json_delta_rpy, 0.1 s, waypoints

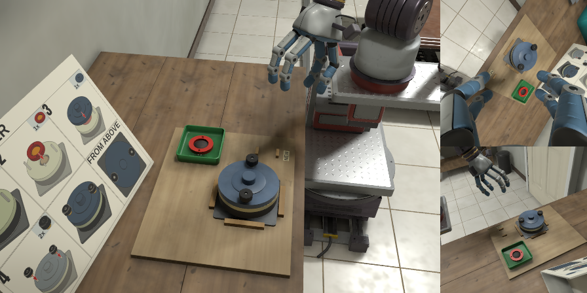R 669 -241 237, 35 -23 -91, 56 -73 40, 79, tips 19 -48 147, 18 47 146, -18 47 147, -18 -47 146. Base. Camera 1399 -283 720, -73 -11 -67, -15 99 0

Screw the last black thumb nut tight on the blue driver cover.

{"done": true}
